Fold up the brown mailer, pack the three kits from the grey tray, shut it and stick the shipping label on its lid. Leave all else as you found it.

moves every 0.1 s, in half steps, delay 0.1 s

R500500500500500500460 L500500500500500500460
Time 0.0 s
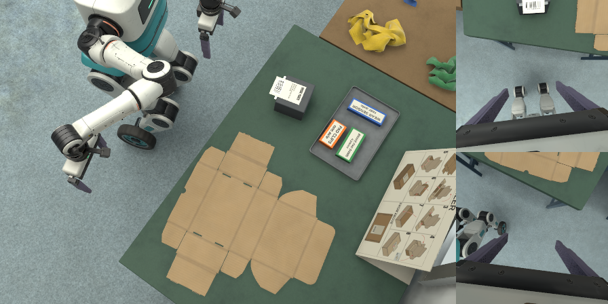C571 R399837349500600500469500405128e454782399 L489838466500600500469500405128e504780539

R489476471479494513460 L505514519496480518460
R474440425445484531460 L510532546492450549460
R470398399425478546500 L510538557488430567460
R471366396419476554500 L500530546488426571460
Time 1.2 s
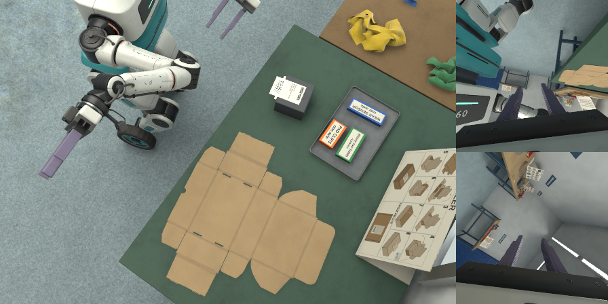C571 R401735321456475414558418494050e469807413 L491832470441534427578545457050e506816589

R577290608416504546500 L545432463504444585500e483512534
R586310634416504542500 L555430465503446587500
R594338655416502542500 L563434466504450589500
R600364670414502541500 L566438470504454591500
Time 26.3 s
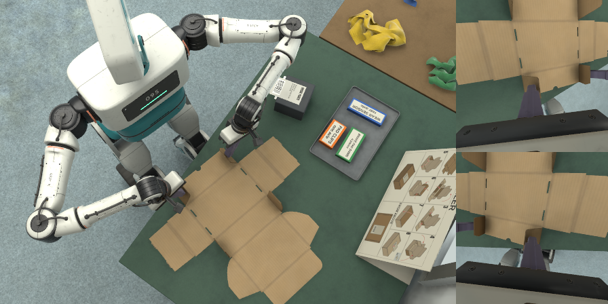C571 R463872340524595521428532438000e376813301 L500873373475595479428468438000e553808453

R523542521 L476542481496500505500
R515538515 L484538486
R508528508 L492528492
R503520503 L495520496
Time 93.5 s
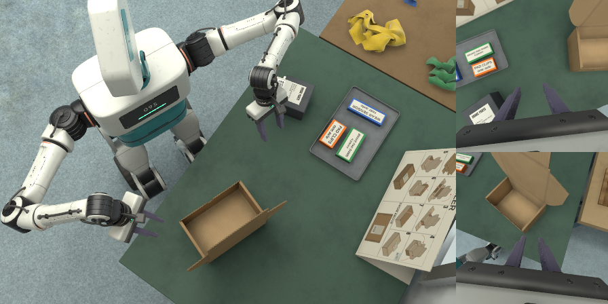C571 R449840302542591499469513406034e356815309 L542851386518596477425498434062e551807471

R538476418495448476500 L627508545504486500500
R548472425492450473500 L627508545504486500500
R558470434491450472500 L628508543504486500500
R565474447491452472500 L628508543502488501500
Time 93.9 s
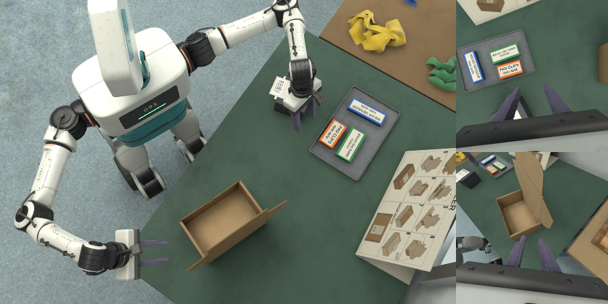C571 R459834282556581519515512402034e371817306 L572853397517597482432498427062e550816478

R570484461491458472500 L626508542502488501500
R554494478492472479500 L626506542503486499500e505488483
R527498494495488491500 L627506540503486499500e508478473
L626506542503488499500e511476461
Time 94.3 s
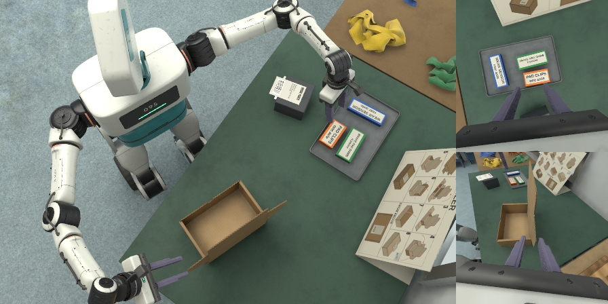C571 R470831275562572531541504409034e385815307 L596855405517597485439498421062e550815477

L624508541503488499500e513476447
L609524535503490497500e515484441
L586548527503492497500e511498450
L558548517
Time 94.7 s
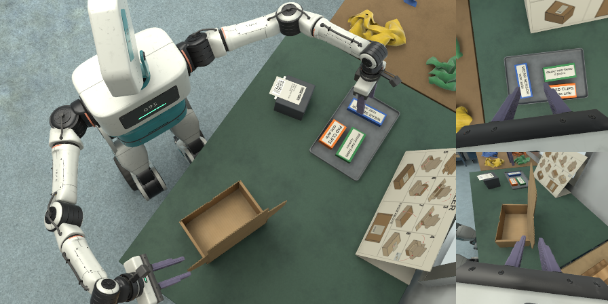C571 R471831275563572530542502409034e386815307 L622858414516598488445499416062e553811466

L527524508
L507504499
hold
R500500500
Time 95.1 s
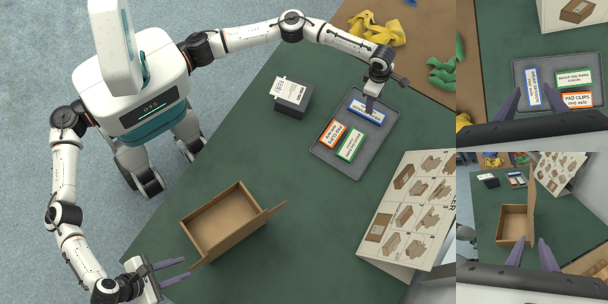C571 R471831275563572530542502409034e386815307 L629865417517598489447500415062e554811462

hold
L500504500500500500497
L497528503
L493556506500498500500
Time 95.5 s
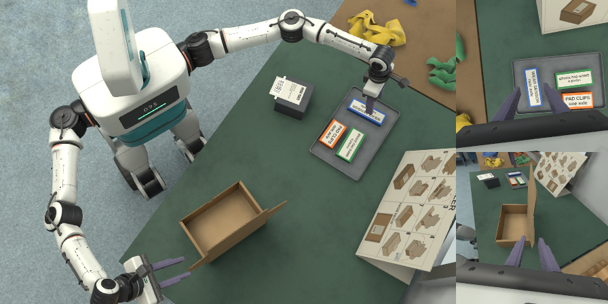C571 R471831275563572530542502409034e386815307 L629866417518598489447500415062e554812462

L493564506
L497560503
L497550501
L500538500
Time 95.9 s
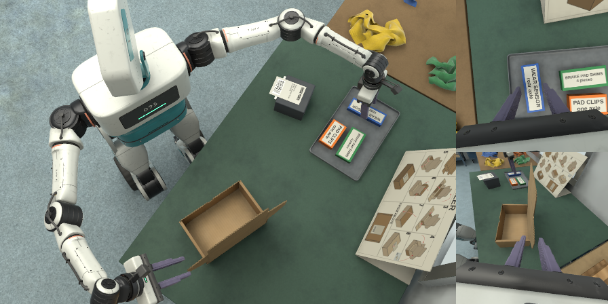C571 R471831275563572530542502409034e386815307 L628879418518598489448500415059e554816466

L500520500
L500506500
hold
L500500500500500500497
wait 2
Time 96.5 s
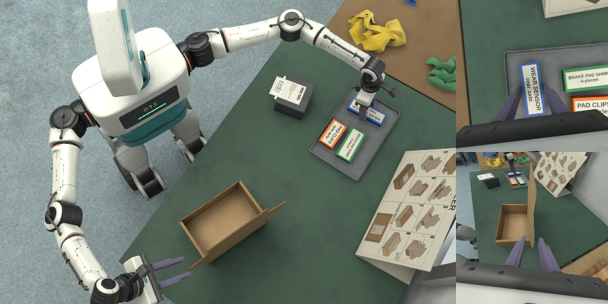C571 R471831275563572530542502409034e386815307 L628883418518598489448500415059e554818467

hold
L500500500500500500497
hold
L500500500500500500497
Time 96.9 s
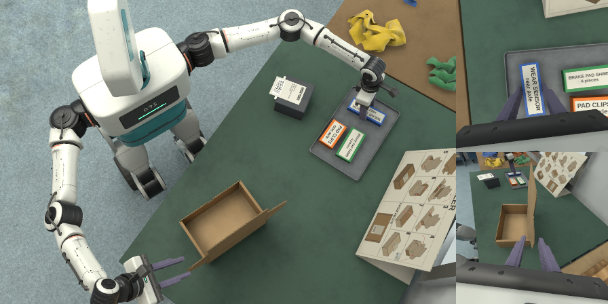C571 R471831275563572530542502409034e386815307 L628883418518598489448500415053e554818467

hold
L500500500500500500497
hold
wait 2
L498446499
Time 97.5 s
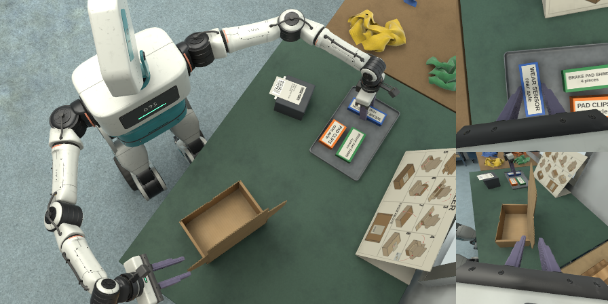C571 R471831275563572530542502409034e386815307 L628883418518598489448500415049e554818467

L493392495e498464490
L474378480500504500500e494458493
L453398462500508500500
L429436443502510501500
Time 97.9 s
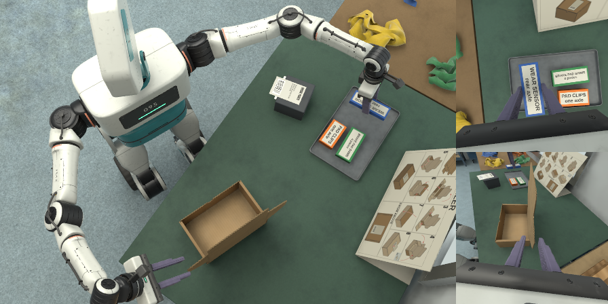C571 R471831275563572530542502409034e386815307 L623860413518598488445500416049e553811466

L409470429502512501500
L398492423500512500500
L397502420499510502500e498492499
L397506420499510502500
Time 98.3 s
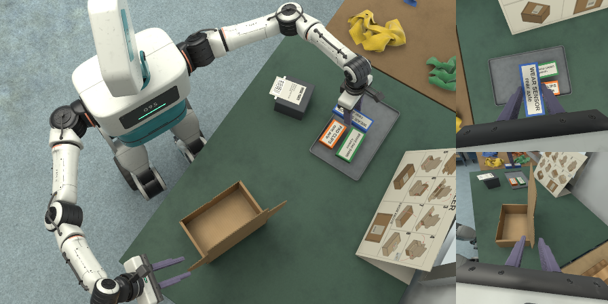C571 R471831275563572530542502409034e386815307 L604856399517598488439501421049e552811468

L397504420499512502500
L397504420499512502500
L396504419498510504500
L396504419499510502500e502476451
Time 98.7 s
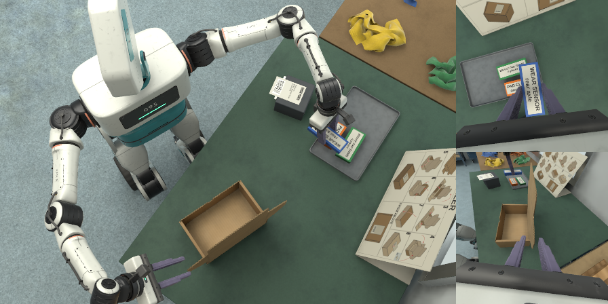C571 R471831275562572530542502409034e386815307 L582857382516598487433501426049e553808463

L397504420499512502500e499470443
L399504421499512502500e497472437
L398504423499512502500e494476430
L397502420499512502500e489476425
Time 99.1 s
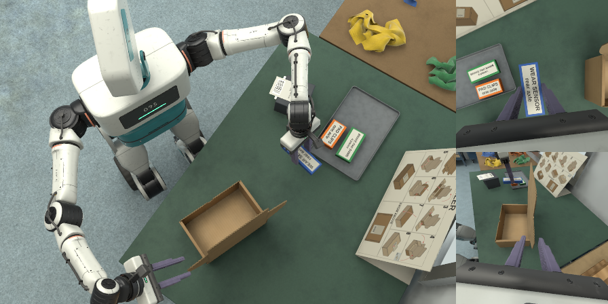C571 R471831275563572530542502409034e386815307 L559857364515598485427501432049e552802451

L399502421499510502500e483476418
L399504421499510502500e478478416
L399504421499512502500e471480413
L399502421498512499500
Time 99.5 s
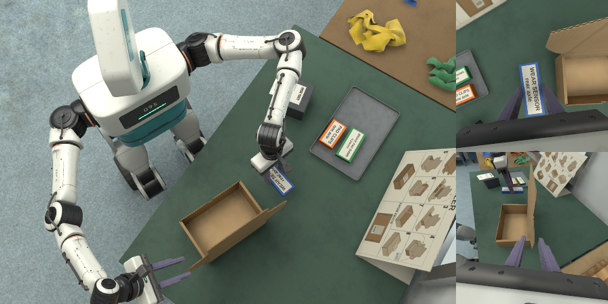C571 R471831275562572530542502409034e386815307 L534858345513598484421500439049e547796427

L398502423498510499500
L399502421497506501500
L399502421e439490410
L399502421e427490411
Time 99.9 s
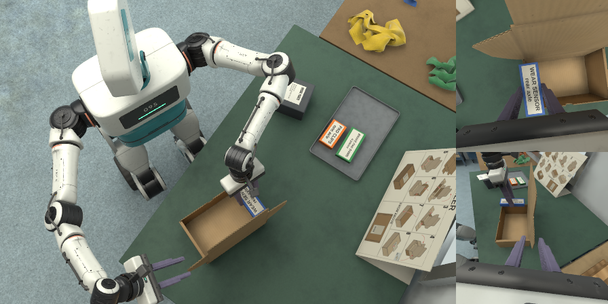C571 R471831275562572530542502409034e386815307 L514859330512598484418500442049e539794412

L401502422e421498415
L407502429e422506424
L420502439e427508437
L453500464e454504465
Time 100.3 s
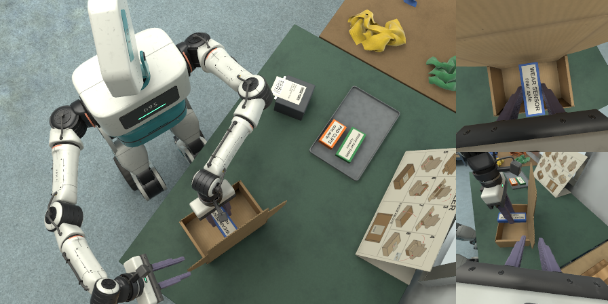C571 R471831275563572530542502409034e386815307 L491859312512598484418501442049e518794390

L484500486
hold
hold
hold
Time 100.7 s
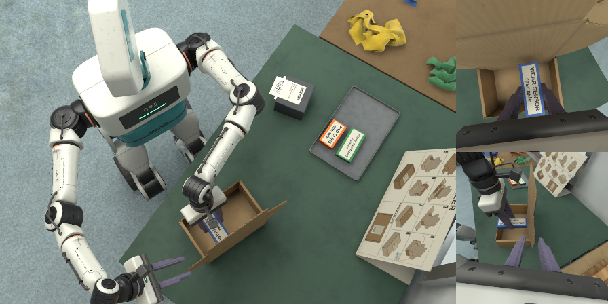C571 R471831275563572530542502409034e386815307 L489859310512598483418500442049e516794388

hold
L502498501
L504498500
hold
hold
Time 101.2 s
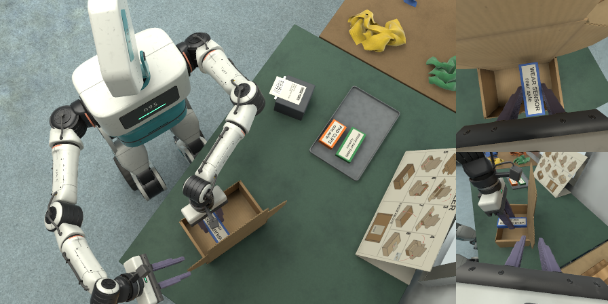C571 R471831275563572530542502409034e386815307 L490859310512598483418500443049e516794389

hold
L502528496
L503554493
L505566493
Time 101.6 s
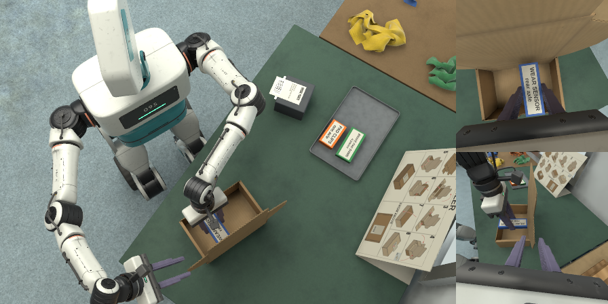C571 R471831275563572530542502409034e386815307 L490863310512598483418500443049e516796388

L504564495
L501560498e503520493
L501554498e502518495
L501544498
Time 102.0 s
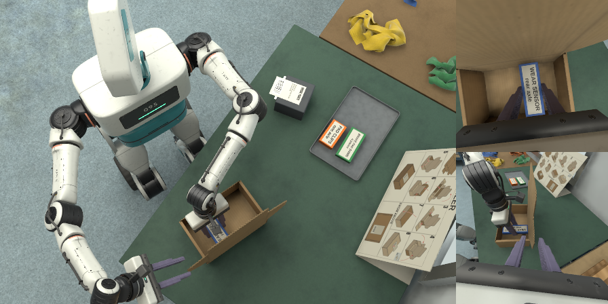C571 R471831275563572530542502409034e386815307 L491877309512598483418500443049e518802386

L503534497500502500510
L502516496
L500504500500500500500
L500500500
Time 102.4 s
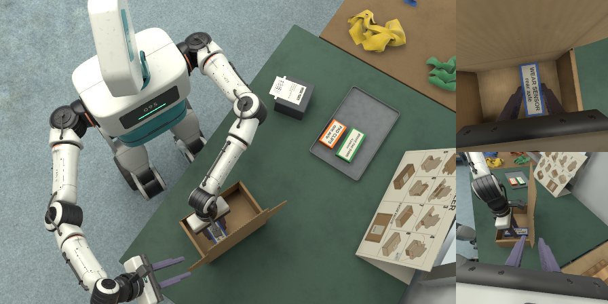C571 R471831275563572530542502409034e386815307 L491883308512598483418500443049e518806385

hold
hold
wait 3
L497444501
L499390506
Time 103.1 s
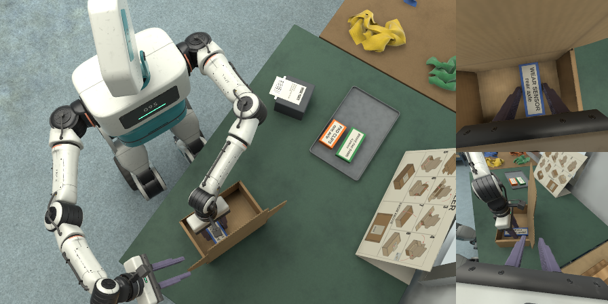C571 R471831275563572530542502409034e386815307 L491883308512598483418500443059e518806385

L517378525e511440531
L540400544502498501511e528444545
L566438564503484503500e551462562
L585474579502468505500e568482574
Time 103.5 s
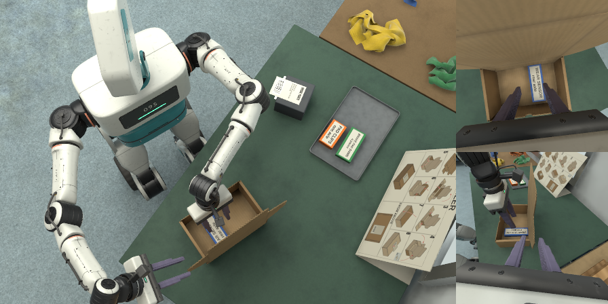C571 R471831275563572530542502409034e386815307 L497858315512598483419500441059e524792396

L596494586504456506500e568492578
L597498586506448507500e560496577
L597498586506442507500e553500578
L598498585505442504500e547504577
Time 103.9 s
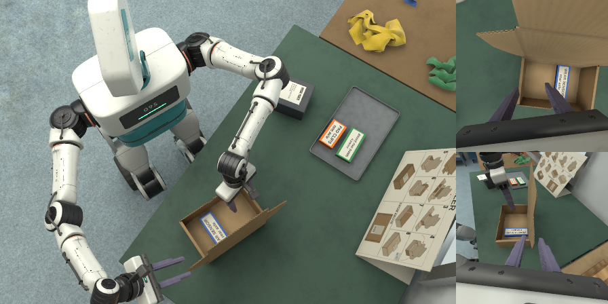C571 R471831275563572530542502409034e386815307 L515856331512599488440498420070e535791409

L601500584505442504500e540504574
L603500578505442502500e531506568
L606500573504444502500e525510561
L610500568504444500500e521510553
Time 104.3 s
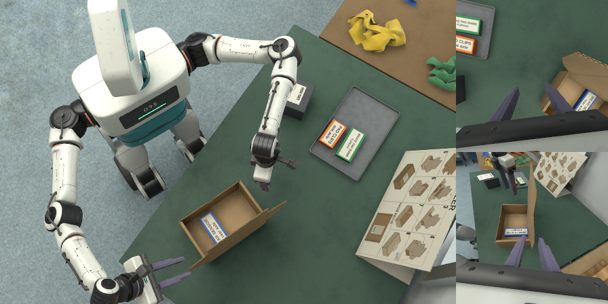C571 R471831275563572530542502409034e386815307 L537856350512599496480498402070e545792426

L614500563504442500500e515510541
L617500558505442498500e510510526
L617502551504444495500e508510517
L618502550504444495500e505510504
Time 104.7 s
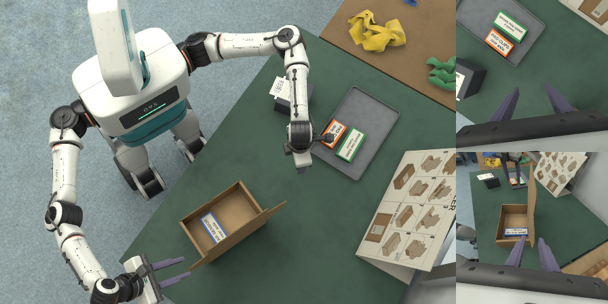C571 R471831275563572530542502409034e386815307 L562856364511599504524501403070e548795436

L621502549505444493500e503512493
L621504547503444493500e503514479
L618508545504444491500e497514466
L614516544504448491500e496524450
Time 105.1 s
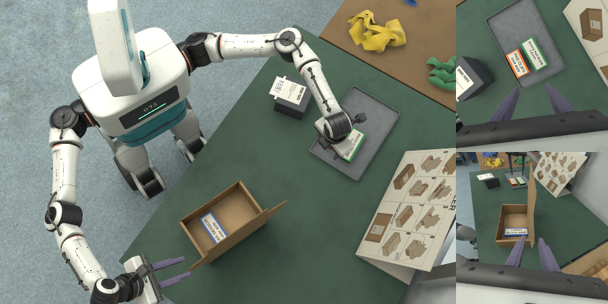C571 R471831275563572530542502409034e386815307 L592857376510599513567502426070e549799432

L598532534503462493500e495534446
L579548528502478495500e496542450
L547536516501492494500e499526471
Re497496501 L518514504e501508494
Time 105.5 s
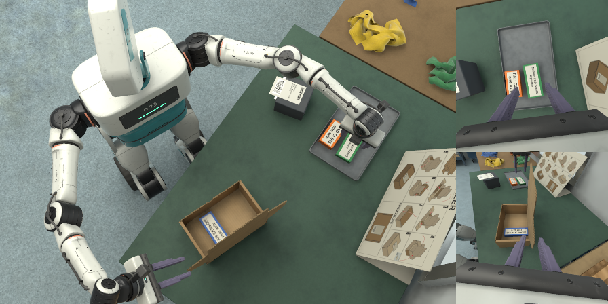C571 R471831275563572530542502409034e386815307 L610863383510598517584501445070e549805423

hold
hold
hold
hold
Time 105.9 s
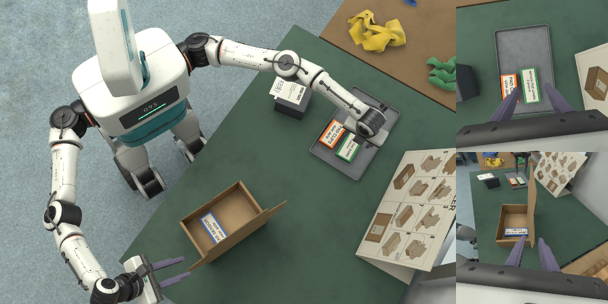C571 R471831275563572530542502409034e386814307 L612865384512598517584500445070e549806422

L499500497
hold
hold
hold
L494530504500500500497
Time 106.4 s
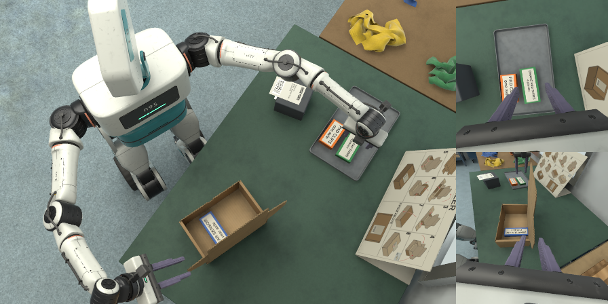C571 R471831275563572530542502409034e386814307 L612865384512598517584500445070e549806422

L490558507
L494566508500498500500
L497560503499498502497
L497550501
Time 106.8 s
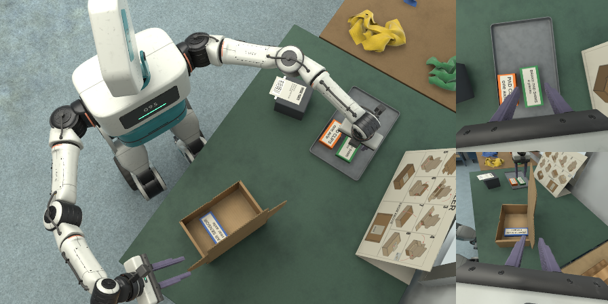C571 R471831275563572530542502409034e386814307 L611876385512598518584500446064e551810428

L500540500500500500500
L500522500
L500506500
hold
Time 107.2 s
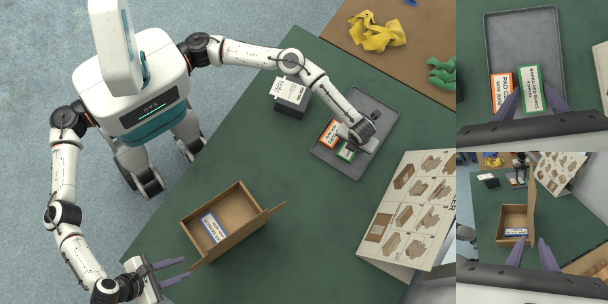C571 R471831275563572530542502409034e386814307 L610883385511598518584500446064e552812428

L500498500500500500497
hold
hold
hold
L500500500500500500497
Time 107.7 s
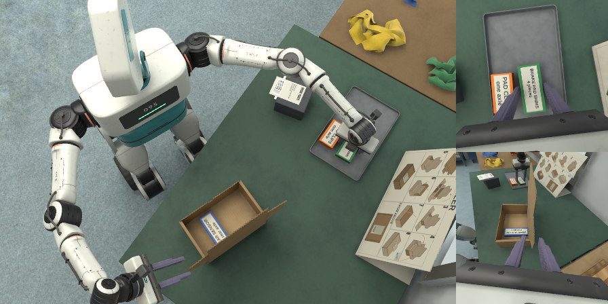C571 R471831275563572530542502409034e386814307 L610883385512598518584500446061e552812428

hold
L500500500500500500497
hold
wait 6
L500450500499504502500
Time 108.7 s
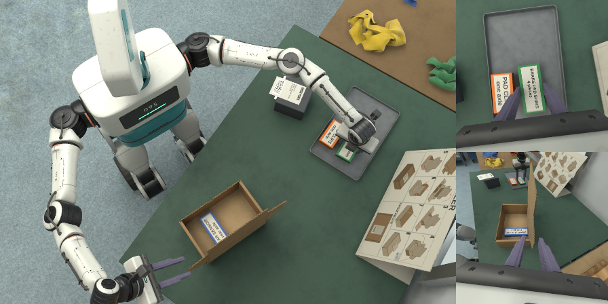C571 R471831275563572530542502409034e386814307 L610883385512598518584500446057e552812428

L496400498499510502500
L480386491498528504500e488444512
L461404485497548507500
L437432475497558507500
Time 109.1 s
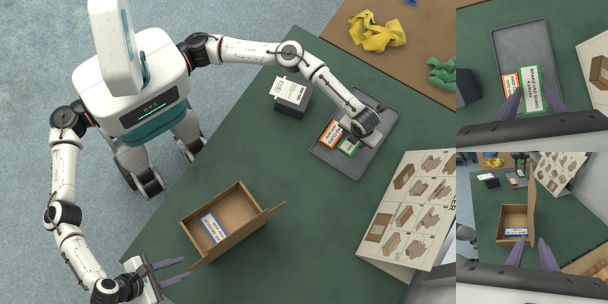C571 R471831275563572530542502409034e386814307 L607864384512598515574501433057e551805429

L417458466497558507500
L404482460498558505500
L400496458498558505500e501490529
L398502458498558505500e498490519
